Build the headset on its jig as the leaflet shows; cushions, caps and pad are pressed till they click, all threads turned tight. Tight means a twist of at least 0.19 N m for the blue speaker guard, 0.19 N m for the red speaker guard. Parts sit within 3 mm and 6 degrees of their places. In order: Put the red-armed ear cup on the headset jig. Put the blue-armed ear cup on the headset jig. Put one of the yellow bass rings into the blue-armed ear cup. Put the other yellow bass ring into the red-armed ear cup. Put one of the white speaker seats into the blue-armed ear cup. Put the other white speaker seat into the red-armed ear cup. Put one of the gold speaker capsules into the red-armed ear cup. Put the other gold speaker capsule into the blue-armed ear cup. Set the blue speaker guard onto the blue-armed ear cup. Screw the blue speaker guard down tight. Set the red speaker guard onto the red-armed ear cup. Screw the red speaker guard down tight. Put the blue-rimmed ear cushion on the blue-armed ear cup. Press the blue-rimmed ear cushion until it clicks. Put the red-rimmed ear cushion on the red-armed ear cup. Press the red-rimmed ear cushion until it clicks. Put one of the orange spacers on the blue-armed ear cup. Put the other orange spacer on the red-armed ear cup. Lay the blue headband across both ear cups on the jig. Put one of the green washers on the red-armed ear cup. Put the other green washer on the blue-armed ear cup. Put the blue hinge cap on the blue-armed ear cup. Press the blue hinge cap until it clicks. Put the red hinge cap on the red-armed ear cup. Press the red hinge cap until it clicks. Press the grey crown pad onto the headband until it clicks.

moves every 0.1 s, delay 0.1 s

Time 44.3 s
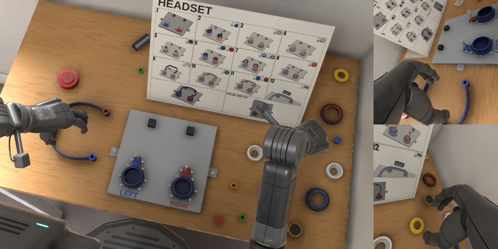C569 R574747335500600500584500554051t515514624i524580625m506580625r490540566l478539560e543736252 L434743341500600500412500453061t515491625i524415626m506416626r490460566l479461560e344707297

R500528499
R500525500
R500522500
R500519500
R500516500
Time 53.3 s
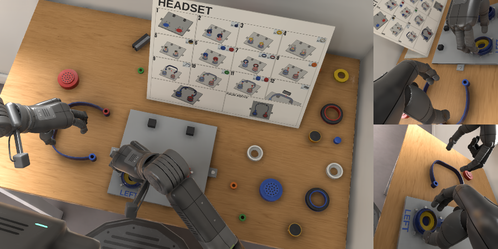C569 R473753320500600502418499557048t515515624i524578625m506578625r490541566l479539559e539737254 L434743341500600500412500453061t515491625i524415626m506416626r490460566l479461560e344707297

R541482510504509500500
R553491513503513500500
R557497515503514500500
R557499515503515499500
R557499515504515499500
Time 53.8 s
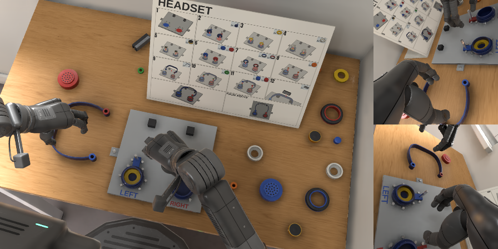C569 R501748327502600508434495575048t515515624i524578625m506578625r490540566l478539560e551733247 L434743341500600500412500453061t515491625i524415626m506416626r490460566l479461560e344707297

R557500515504515499500e517491481
R557500515504515498500
R556500515503515498500
R556500515503515498500
R556500516503514498500
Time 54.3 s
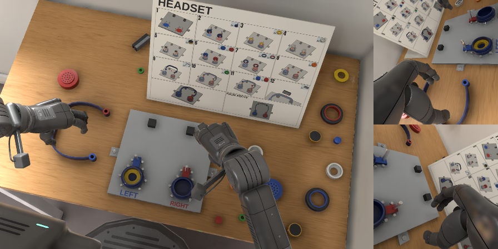C569 R527748334507599512453492588048t515515624i524578625m506578625r490540566l478539560e560728239 L434743341500600500412500453061t515491625i524415626m506416626r490460566l479461560e344707297

R556500516503514498500
R556499515503515497500e505496497
R557499515503515497500
R555499515503515497500
R556499516503515497500
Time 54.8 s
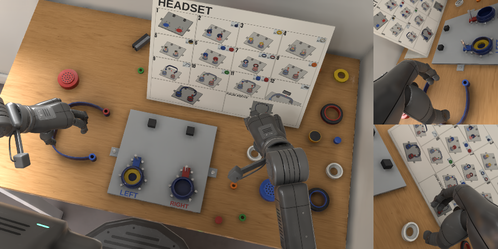C569 R559748342515598515479488597048t515515624i524578625m506578625r490540566l478539560e563725238 L434743341500600500412500453061t515491625i524415626m506416626r490460566l479461560e344707297

R556500516503515497500
R556500516503515497500
R555499516501515497500
R556499516500515498500
R556499516500515499500
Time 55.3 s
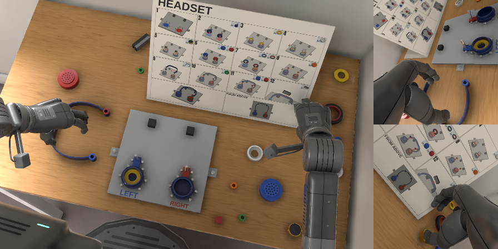C569 R588748350522597512505487599048t515515624i524578625m506578625r490540566l478539560e566723245 L434743341500600500412500453061t515491625i524415626m506416626r490460566l479461560e344707297

R555499517501515500500
R552498522501515500500
R547499530500514500500
R536500541500512499500
R523501548500509499500
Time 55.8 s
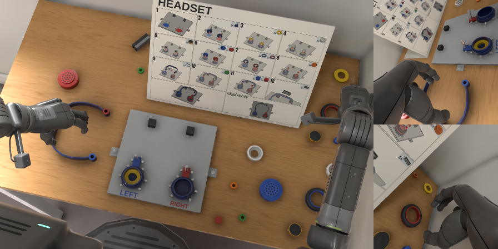C569 R611748362523597507527486595048t515515624i524578625m506578625r490540566l478539560e568717264 L434743341500600500412500453061t515491625i524415626m506416626r490460566l479461560e344707297

R512507546500505499500
R507514538
R503521523
R500523510
R499520502
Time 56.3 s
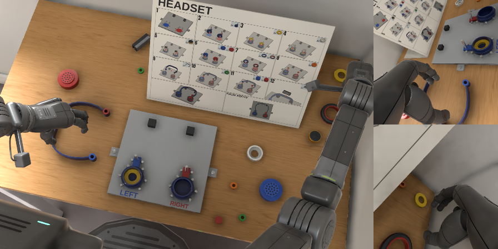C569 R616756377524597506531487594048t515515624i524578625m506578625r490540566l478539560e563711282 L434743341500600500412500453061t515491625i524415626m506416626r490460566l479461560e344707297

R499514500
R499507500
hold
hold
hold
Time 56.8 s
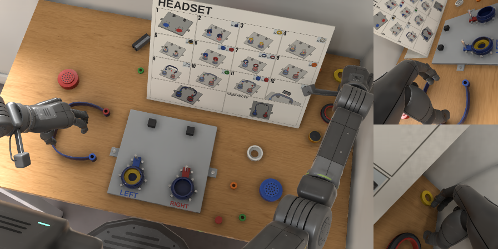C569 R615760378524597506531486594048t515515624i524578625m506578625r490540566l478539560e562712282 L434743341500600500412500453061t515491625i524415626m506416626r490460566l479461560e344707297

hold
hold
R499498499
hold
R499499499
R499499499
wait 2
Rt505502501i500504500m500501500
Rt529517498i501519499m500511502r500499507l501500501
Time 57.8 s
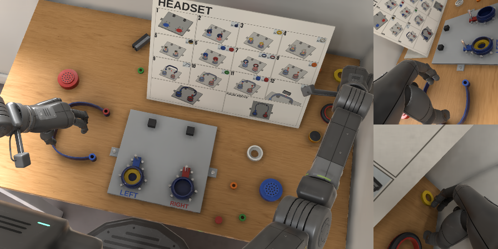C569 R615760378524597506531486594048t516515624i524579625m506579625r490540566l478539560e562712282 L434743341500600500412500453061t515491625i524415626m506416626r490460566l479461560e344707297

Rt550539486i502541491m500535500r499507532l500500514
Rt548559468i502554478m499557489r494547553l492523541
Rt520567456i501542476m498559477r494592534l481563537
Rt491555461i501524481m498539477r494592503l480581510
Rt484531478i500509491l487561487
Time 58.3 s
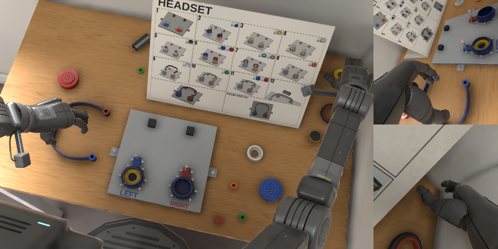C569 R614760378524597506531486594033t564597579i527640601m505649606r483631611l464605599e562712282 L434743341500600500412500453061t515491625i524415626m506416626r490460566l479461560e344707297

Rt490512491i500502498m500504496r499518487l495523488
Rt497498504i501493507m500481514r500494504l498503497
Rt494489513i502485513m500423519r503446517l500484509
Rt485482517i502474519m501393482r506405491l509441509
Rt477480514i502479514m501415446r507413452l514422479
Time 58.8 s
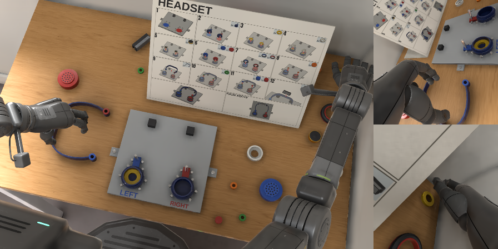C569 R615760378524597506531486594000t547589590i529622616m505556610r488562612l468579604e562712282 L434743341500600500412500453061t515491625i524415626m506416626r490460566l479461560e344707297

Rm501463446r504453443l512440456
Rt490493503i500492503l508478457
Rm500500493l504498481
Rt500498500m500501495r500501494l501501495
R499500499t500499500r500501495l500500497
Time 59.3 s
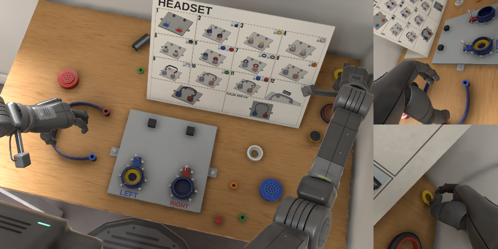C569 R615760377524597506531486594000t533579595i529610621m505540566r490537561l478537557e562712282 L434743341500600500412500453061t515491625i524415626m506416626r490460566l479461560e344707297

R499501497t500499500
R499503496l500500498
R499504497
R499505498
R499505499
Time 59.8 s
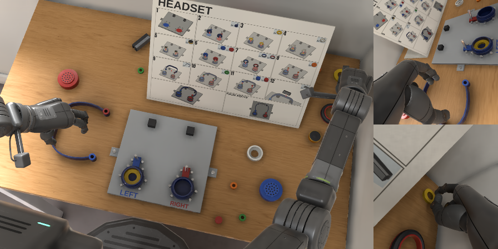C569 R615762376524597506531486594000t533578595i529610621m505541564r491538559l478537555e562713281 L434743341500600500412500453061t515491625i524415626m506416626r490460566l479461560e344707297

R500505500
R500505500
R499505500
R499505500
R499505500
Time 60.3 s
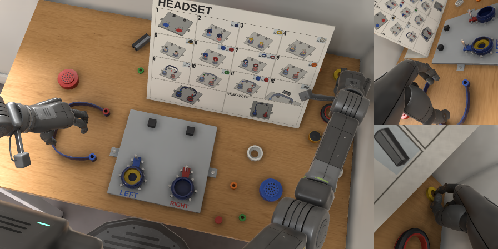C569 R614766376524597506531486594000t533578595i529610621m505541564r491538559l478537555e561713282 L434743341500600500412500453061t515491625i524415626m506416626r490460566l479461560e344707297

R500505500
R500505499
R500502499
hold
hold
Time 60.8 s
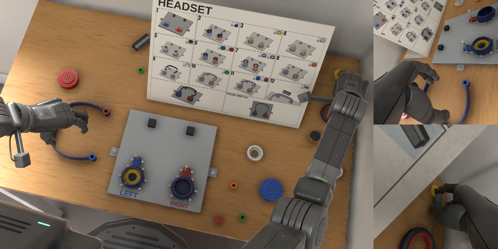C569 R615768376524597506531486594000t533578595i529610621m505541564r491538559l478537555e561713282 L434743341500600500412500453061t515491625i524415626m506416626r490460566l479461560e344707297

hold
R499499499
R497500498
R494500496
R490500493
R487500491
R485500489
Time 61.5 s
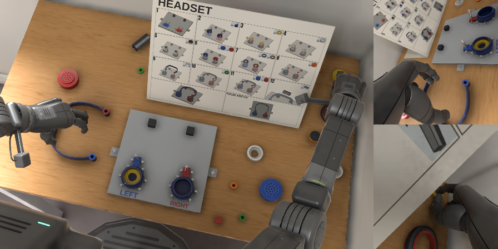C569 R611768374524597506531486594000t533578595i529610621m505541564r491538559l478537555e560717278 L434743341500600500412500453061t515491625i524415626m506416626r490460566l479461560e344707297

R484500489i500499501
R483501489
R483501489
R485501490
R488501491
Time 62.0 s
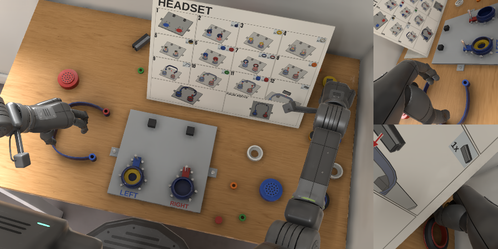C569 R604768369524597507531486594000t533578595i529611621m505541564r491538559l478537555e558723270 L434743341500600500412500453061t515491625i524415626m506416626r490460566l479461560e344707297

R492501494
R495501496
Ri500497501
Ri501497501
Ri501496501
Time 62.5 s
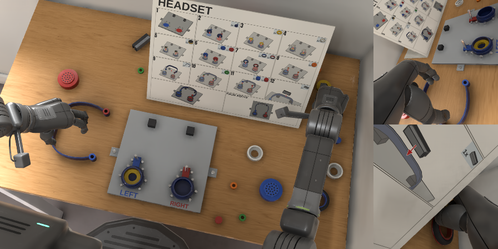C569 R600769367524597507531486594000t533578595i529611621m505541564r491538559l478537555e557725267 L434743341500600500412500453061t515491625i524415626m506416626r490460566l479461560e344707297

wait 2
R500500499500499502500i501496502
R500500497500497503500
R500501496500495505500i501495502
R499501495500494506500
R499501495501495506500
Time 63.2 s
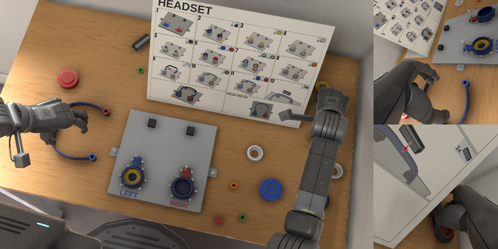C569 R600768366518598509527486595000t533578595i529610621m505541564r491538559l478537555e560724265 L434743341500600500412500453061t515491625i524415626m506416626r490460566l479461560e344707297

R500500496501496504500
R500496498500497503500
R500490499i500497501
R501482500498499501500
R502477502498498502500i499502499
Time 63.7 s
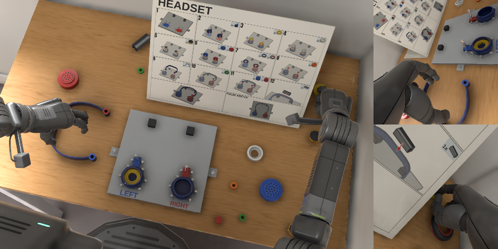C569 R600764365513599510523488597000t533578595i529606623m505541564r491538559l478537555e562722264 L434743341500600500412500453061t515491625i524415626m506416626r490460566l479461560e344707297

R502478510497496503500i499503499
R502482519496495504500
R502488527495494505500
R503492532495493506500
R503496530495494505500
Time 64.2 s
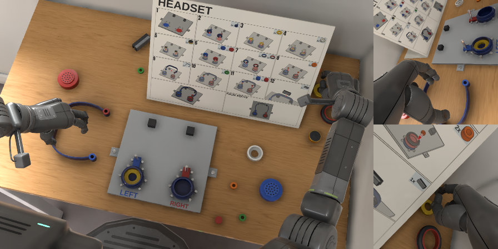C569 R601758375505600504515496599000t533578595i528609622m505541564r491538559l478537555e565712279 L434743341500600500412500453061t515491625i524415626m506416626r490460566l479461560e344707297

R501499524496495504500
R500501514497497503500
R500501507
R500500502
R500500500
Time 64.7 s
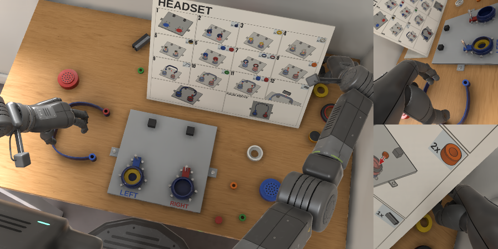C569 R601758382500600499510501600000t533578595i528609622m505541564r491538559l478537555e563702292 L434743341500600500412500453061t515491625i524415626m506416626r490460566l479461560e344707297

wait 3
Rt500499501
Rt499486514i499500501m500498510
Rt494460529i497498502m500507538r500500502l500500501
Rt489431529i496497502m500535556r500501505l501501502
Rt486428516i496496502m502559548l501501504
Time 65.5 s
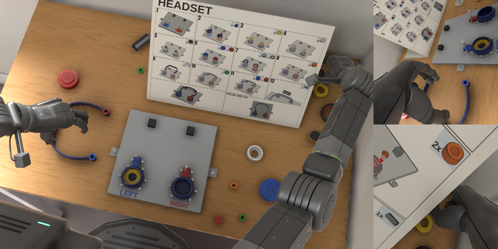C569 R601758382500600499510501599004t531555616i527609623m504540589r491538560l478537555e563702292 L434743341500600500412500453061t515491625i524415626m506416626r490460566l479461560e344707297

Rt487446501m501555524r500502504
Rt491471496m500536505r499502503l500501503
Rm500516500
hold
Rt500504501i500498501m500498500r500500501
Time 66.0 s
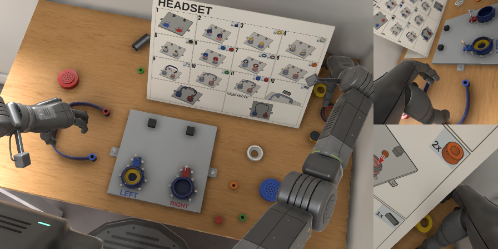C569 R601759382500600499510501599096t515488623i523606624m506605626r490540566l478539560e563702292 L434743341500600500412500453061t515491625i524415626m506416626r490460566l479461560e344707297

Rt500510501i500492501m500491499
Rt500514501i500489501m500489500
Rt500512500i500488500m500489500
Rt500511500i500489500m500488500
Rt500513500i500489500m500488500
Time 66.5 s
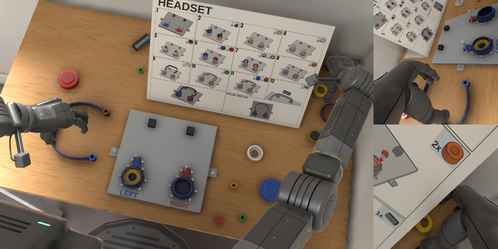C569 R601758382500600499510501599074t515503624i523592625m506593626r490540566l478539560e563702292 L434743341500600500412500453061t515491625i524415626m506416626r490460566l479461560e344707297

Rt500507500i500488500m500488500
Rt500505500i500496500m500495500
Rt500503500i500495500m500496500
Rt500503500i500499500r500500499
Rt500499500r500501500
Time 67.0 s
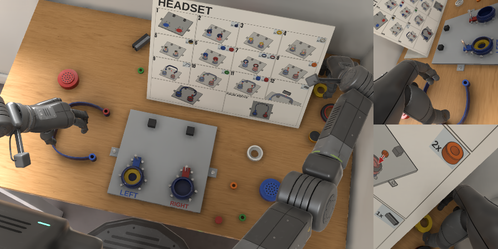C569 R601758382500600499510501599052t515514624i523580626m506580625r490540566l478539560e563702292 L434743341500600500412500453061t515491625i524415626m506416626r490460566l479461560e344707297

Rt500501500i500499500m500498500
Rm500499500
hold
Rm500501500
R499501499r500499500
R498504498
R498506497501499500500
R498506497
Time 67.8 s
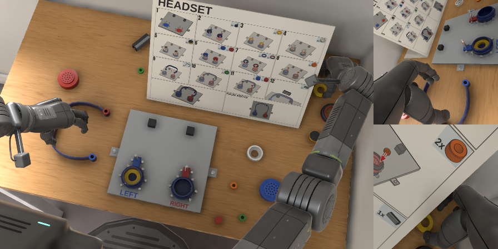C569 R601760382500600500510500600049t515515624i523579626m506579625r490540566l478539560e563703291 L434743341500600500412500453061t515491625i524415626m506416626r490460566l479461560e344707297

R499506498
R499506499
R499506499
R499506499
R500506499
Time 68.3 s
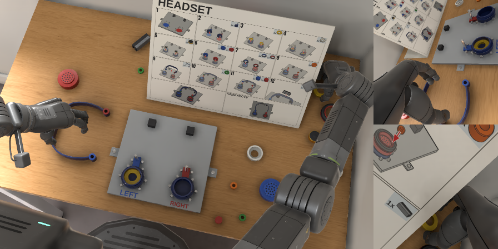C569 R600764381500600500509500600049t515515624i523579626m506579625r490540566l478539560e562704291 L434743341500600500412500453061t515491625i524415626m506416626r490460566l479461560e344707297

R500504500
R499502500
hold
hold
Rt500505500i500495500m500495500
hold
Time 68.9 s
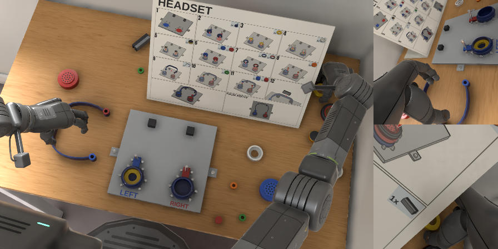C569 R600765382500600500509500600048t515515624i523578626m506578625r490540566l478539560e562703292 L434743341500600500412500453061t515491625i524415626m506416626r490460566l479461560e344707297

Ri500495500m500495500
Rt501505500i500494500m500495500
R500501499i500494500m500495500
Rt500505500i500494500m500495500
Rt500501500i500494500m500495500
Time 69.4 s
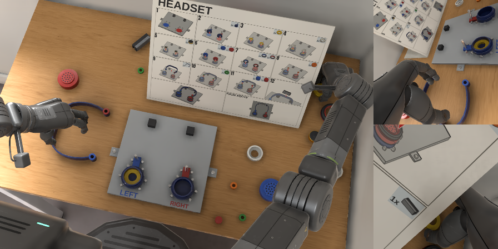C569 R600765382500600500509500600036t515519625i523570626m506570626r490540566l478539560e562703292 L434743341500600500412500453061t515491625i524415626m506416626r490460566l479461560e344707297

Rt500504499i500498499m500499499
Rt501509499i500497499m500498499r500501498l501500498
Rt501512498i500497499m500498499r500500497
R500495499t501511498m500497499r500500497l501501497
R500484499i499495499m500496499r500500497
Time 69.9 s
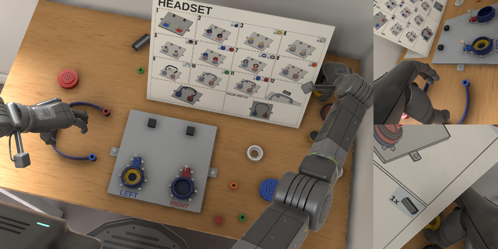C569 R600764381500600500509500600034t515521624i524570626m506570625r490540563l479540557e562703292 L434743341500600500412500453061t515491625i524415626m506416626r490460566l479461560e344707297

R500470496i499494499m500495499r500500497l501500497
R498460487r500500497l500500498
R494461474r500500497l500500498
R491475459r500501497l500500498
R489488448
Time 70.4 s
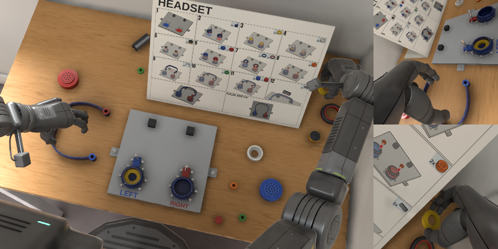C569 R598749369501600500509500600034t515520624i524569626m506569625r490540559l479540554e567710278 L434743341500600500412500453061t515491625i524415626m506416626r490460566l479461560e344707297

R488496443r500501498l500501498
R487499443500498500500
R486500444500494501500
R481500447499490501500r500501499l500501499
R472500453499486501500
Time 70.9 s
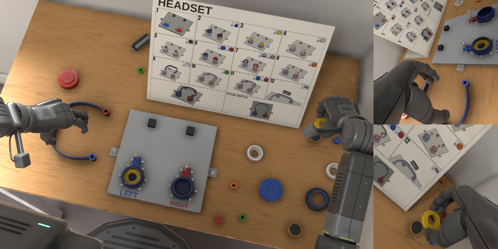C569 R591748344501600501502499600034t515520624i524569626m506569625r490541557l478541552e572717247 L434743341500600500412500453061t515491625i524415626m506416626r490460566l479461560e344707297

R461500462499483500500
R453500473500482500500r499501499
R447500480500482501500
R445500483499483501500
R445500484499483501500e493506490
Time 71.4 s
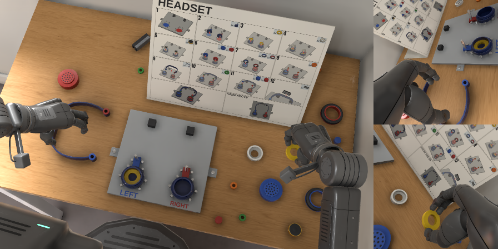C569 R565749329501600500470500595034t515520624i524569626m506569625r490542556l478542551e570718233 L434743341500600500412500453061t515491625i524415626m506416626r490460566l479461560e344707297

R446500484500483501500e492506493
R446500485500482501500e493505494
R446500484499482500500e495504497
R445500484499483500500
R446500484500483501500
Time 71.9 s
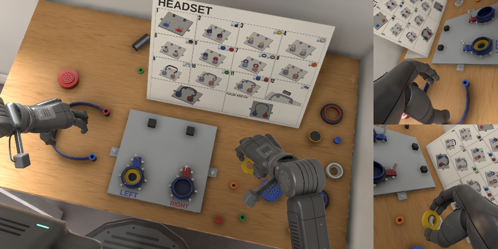C569 R537749321501600500442500582034t515520624i524569626m506569625r490542556l478542551e567721230 L434743341500600500412500453061t515491625i524415626m506416626r490460566l479461560e344707297

R446499485500483501500
R448500485500483500500
R451500486500484500500
R456500487500486501500e488511510
R463501489500489501500e487511509
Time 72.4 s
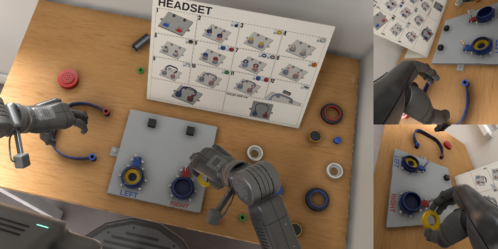C569 R514749314501600501423500564034t515520624i524569626m506569625r490542556l478542551e563725234 L434743341500600500412500453061t515491625i524415626m506416626r490460566l479461560e344707297

R470504492499491501500e488509507
R479506495500494500500
R489509497500496500500
R497508499
R500505500
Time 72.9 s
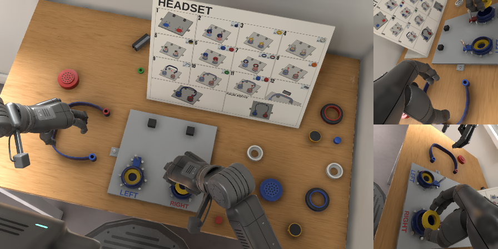C569 R504752312501600500417500556034t515520624i524569626m506569625r490542556l478542551e559728235 L434743341500600500412500453061t515491625i524415626m506416626r490460566l479461560e344707297

hold
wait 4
R501500501
R501500502
hold
hold
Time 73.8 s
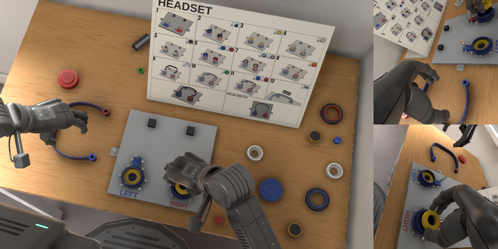C569 R504753312500600501417500556034t515520624i524569626m506569625r490542556l478542551e559728235 L434743341500600500412500453061t515491625i524415626m506416626r490460566l479461560e344707297

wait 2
R500502501
R499504501499500501500
R499505501
R500505501
R500505500
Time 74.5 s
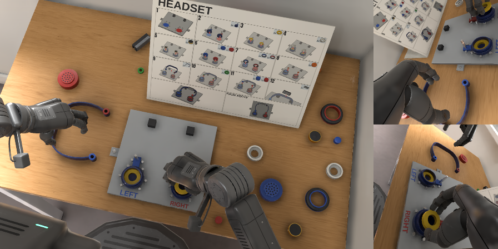C569 R504755312500600500417500556034t515520624i524569626m506569625r490542556l478542551e558728235 L434743341500600500412500453061t515491625i524415626m506416626r490460566l479461560e344707297

R500505500
R500504500
R500504500
R501503500
hold
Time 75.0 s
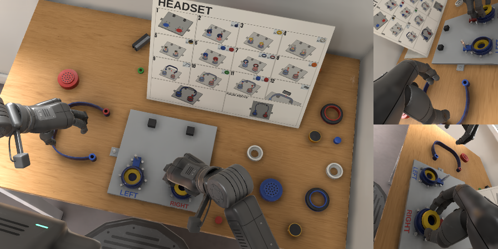C569 R504757312499600500417500556034t515520624i524569626m506569625r490542556l478542551e558729234 L434743341500600500412500453061t515491625i524415626m506416626r490460566l479461560e344707297

R501501501
hold
hold
Rt501508499i499496499m500497499
Rt500503500i500498500m500499500
